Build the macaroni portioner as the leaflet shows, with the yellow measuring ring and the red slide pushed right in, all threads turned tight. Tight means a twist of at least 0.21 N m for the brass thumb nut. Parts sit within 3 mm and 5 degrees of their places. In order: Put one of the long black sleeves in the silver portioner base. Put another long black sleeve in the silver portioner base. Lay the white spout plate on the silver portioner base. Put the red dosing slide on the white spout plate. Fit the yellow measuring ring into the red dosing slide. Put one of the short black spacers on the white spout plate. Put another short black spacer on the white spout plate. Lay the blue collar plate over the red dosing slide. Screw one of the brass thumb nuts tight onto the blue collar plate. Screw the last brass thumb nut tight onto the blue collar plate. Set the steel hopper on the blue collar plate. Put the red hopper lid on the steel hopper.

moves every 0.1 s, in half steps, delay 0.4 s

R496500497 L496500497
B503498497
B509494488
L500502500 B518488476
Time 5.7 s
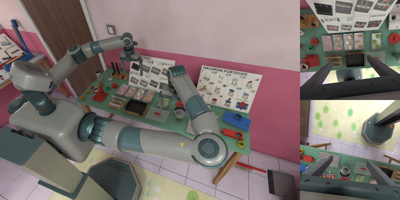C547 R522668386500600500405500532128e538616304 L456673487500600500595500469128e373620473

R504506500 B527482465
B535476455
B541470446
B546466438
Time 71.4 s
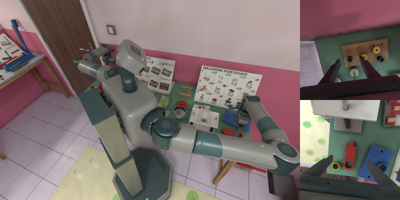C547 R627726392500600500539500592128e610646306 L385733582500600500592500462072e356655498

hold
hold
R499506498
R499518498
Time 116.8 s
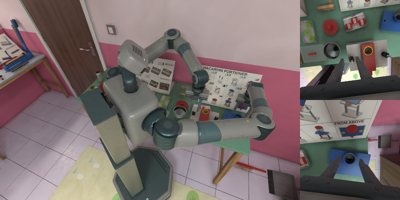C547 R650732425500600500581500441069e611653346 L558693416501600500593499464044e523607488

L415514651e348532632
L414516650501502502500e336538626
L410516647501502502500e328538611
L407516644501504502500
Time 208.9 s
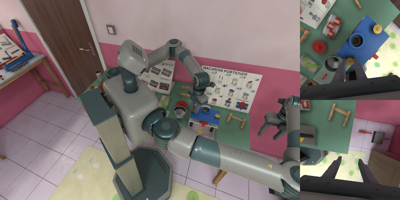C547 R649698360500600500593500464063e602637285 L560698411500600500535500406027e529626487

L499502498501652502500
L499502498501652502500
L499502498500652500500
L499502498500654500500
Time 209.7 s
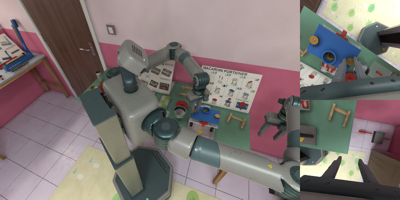C547 R649698360500600500593500464063e602637285 L560698411500600500403500476027e529631488

L499502498500652500500
L499502498500654500500
L501502497500654500500
L501502497500654500500
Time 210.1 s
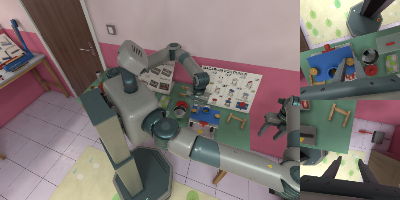C547 R649698360500600500593500464063e602638285 L560699411500600500418500557027e529632488

L501502497500652500500e491512516
L501502497500652500500
L501502497500648500500
L501502497500612500500
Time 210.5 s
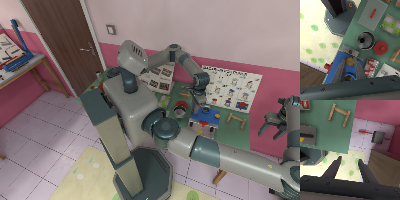C547 R649698360500600500593500464063e602638285 L560699411500600500489500599027e530635488

hold
L501502497500528500500
hold
hold
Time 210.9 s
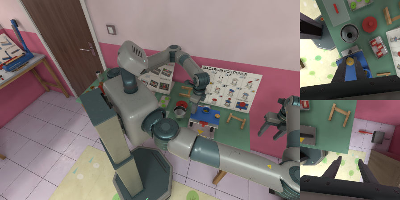C547 R649698360500600500593500464063e602638286 L560699411500600500566500575027e530636487

hold
L500502496500452500512
L500502496500404500500
L500502496500366500500
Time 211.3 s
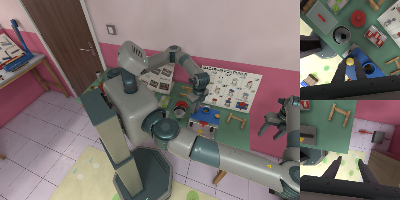C547 R649697360500600500593500464063e602638286 L560699411500600500585500553027e530637487

L498500496500352500500e488492520
L498500496502346499500
L498500496502346499500
L498502496500346500500
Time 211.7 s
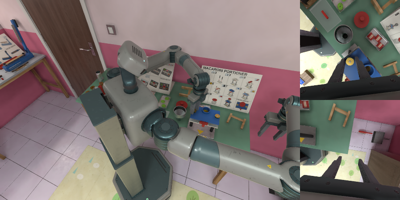C547 R649698360500600500593500464063e602638286 L560699411500600500566500575039e530636487

L501502497500346500500
L501502497500344500500
L498502496500344500500e489492517
L498502496500344500500
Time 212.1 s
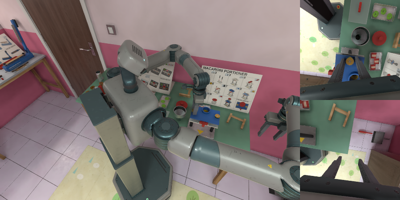C547 R649697360500600500593500464063e602638285 L560699411500600500499500600039e530635487

L498500496500346500500
L498500496501346502500
L498502496501346502500
L500502496501344502500
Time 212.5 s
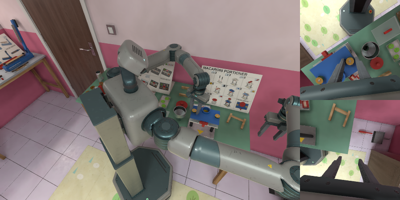C547 R649698360500600500593500464063e602638285 L560699411500600500424500564039e530634488

L500502496500344500500e490488515
L500500496500344500500
L498500496502346499500
L499500498500346500500
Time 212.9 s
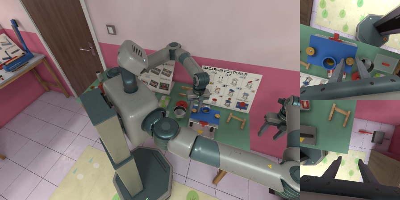C547 R649698360500600500593500464063e602638285 L560699411500600500401500485039e529631488

L498502496500346500500
L501502497500344500500
L500502496500352500500
L500500496500392500500
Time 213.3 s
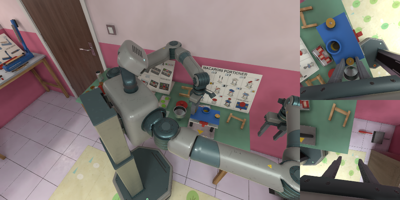C547 R649698360500600500593500464063e602638285 L560699411500600500447500415039e529629487

L498500496500438500500
hold
hold
hold
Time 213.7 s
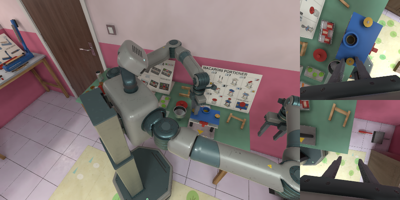C547 R649698360500600500593500464063e602638285 L560699411500600500529500404039e529627487

hold
L500502496500500500461
hold
hold
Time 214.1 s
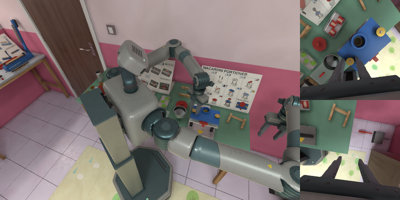C547 R649698360500600500593500464063e602638285 L560699411500600500553500415039e529626487

hold
L498502496500508500500
L498502496500546500500e491504516
L498502496500590500500
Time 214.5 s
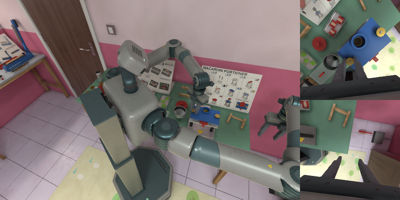C547 R649698360500600500593500464063e602638285 L560699411500600500553500415027e529626487

L498502496500624500500
L498502496500640500500
L498502496500646500500
L498502496500648500500
L498502496500650500500
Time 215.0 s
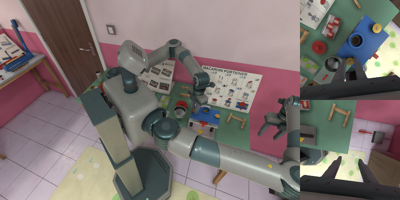C547 R649698360500600500593500464063e602638285 L560699411500600500536500407027e529626487

L499502498500650500500
L499502498500650500500e493516513
L499502498500650500500
L499502498500648500500
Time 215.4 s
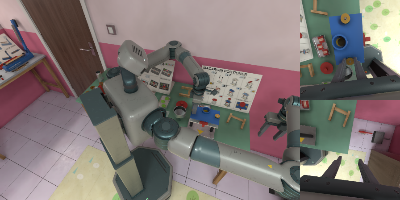C547 R650698360500600500593500464063e602638285 L560699411500600500459500409027e529629488

L499502498500648500500
L501502497500648500500
L501502497500644500500
L501502497500618500500
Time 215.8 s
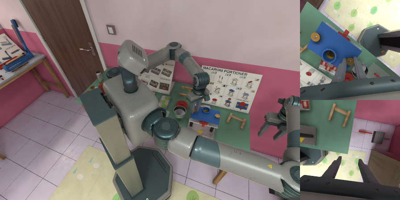C547 R649697360500600500593500464063e602637285 L560699411500600500405500468027e529631488

L501502497500586500500
L501502497500562500500
L501502497500550500500
L501502497499546498500e488502520
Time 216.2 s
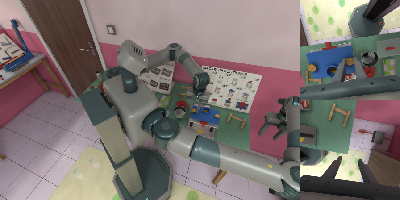C547 R649698360500600500593500464063e602637285 L560699411500600500412500547027e530633487

L501502497499544498500
L501502497499544498500
L501502497500544500500
L501502497500544500500
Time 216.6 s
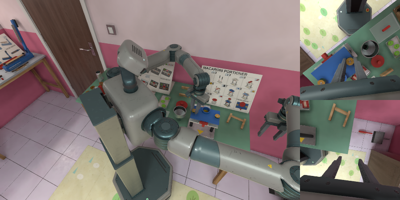C547 R649698360500600500593500464063e602637285 L560699411500600500440500580027e530634487

L501502497500544500500
L501502497500544500500
L501502497500542500500
L501502497499534498500
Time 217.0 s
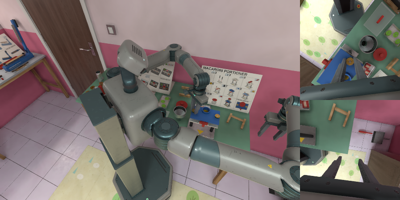C547 R649698360500600500593500464063e602637285 L560699411500600500461500592027e530634487

L501502497499526498500
L501502497500520500500
L501502497500518500500
L499502498500494500500
